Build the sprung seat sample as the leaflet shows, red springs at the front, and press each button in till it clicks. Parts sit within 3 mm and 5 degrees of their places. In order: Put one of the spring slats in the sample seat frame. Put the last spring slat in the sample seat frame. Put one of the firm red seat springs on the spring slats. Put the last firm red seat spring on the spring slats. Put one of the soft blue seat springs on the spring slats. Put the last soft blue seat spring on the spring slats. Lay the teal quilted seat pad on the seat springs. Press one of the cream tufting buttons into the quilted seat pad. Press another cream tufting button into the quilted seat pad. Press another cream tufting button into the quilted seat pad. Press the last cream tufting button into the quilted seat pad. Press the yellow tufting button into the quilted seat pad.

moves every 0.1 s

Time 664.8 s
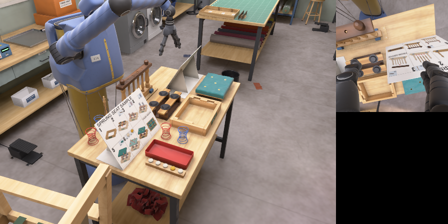C537 R503694709500600500568500573152t500408677i515590678m485590678e436594623

R499499501t500501500i500499500m500499500
R499500496500496500500t500509500i500491500m500491500e495495498
R499502488500491500500t500512500i500488500m500488500e488486497
R499504478500483500500t500511500i500489500m500489500e484485490
R498507468500475500500t500509499i500490499m500490499e485491481
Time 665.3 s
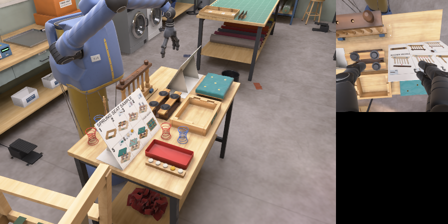C537 R503695702500600500552500585135t500421677i515578679m485578679e432589622

R499510459500469500500t500507500i500489500m500489500e485495475
R500513455500466500500t500506500i500489500m500489500e484495474
R500514455500465500500t500506500i500489500m500489500e484496475
R499516457500464500500t500507500i500489500m500489500e488503472
R499519458500464500500t500507500i500489500m500489500e491506473
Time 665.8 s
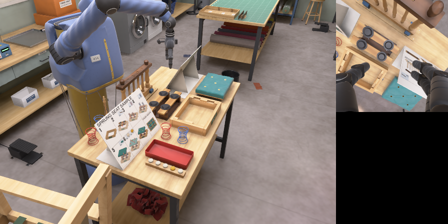C537 R503703680500600500495500600111t500430677i515563678m485563678e423587608

R500522459500464500500t500508500i500489500m500489500
R500524461499464499500t500508500i500488500m500488500
R499526462499464499500t500509500i500488500m500488500
R500527463500464500500t500509500i500489500m500489500e493502487
R500528463500464500500t500509500i500495500m500495500
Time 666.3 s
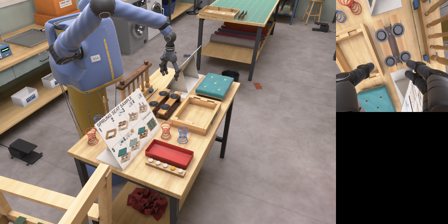C537 R503719655500600501427499568079t500443677i515545678m485545678e419589598

R500530468499470499500t500509500i500495500m500495500
R500534477499478499500t500510500
R500532488500486500500t500500499i500498500m500498500
R500525496t500508499i500492499m500492499e510513497
R500514500t500504500i500499500m500499500
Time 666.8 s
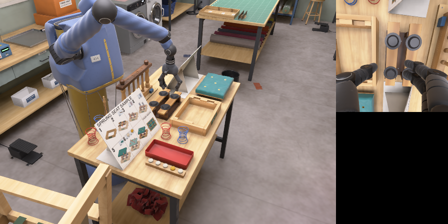C537 R504735645499600501410499544064t500453676i515539678m485539678e421594594

R499504502499500499500t500505500i500501500
R499500502t500503500m500503500
Ri500502500
Rt500501500
hold
R500499502
R500498503
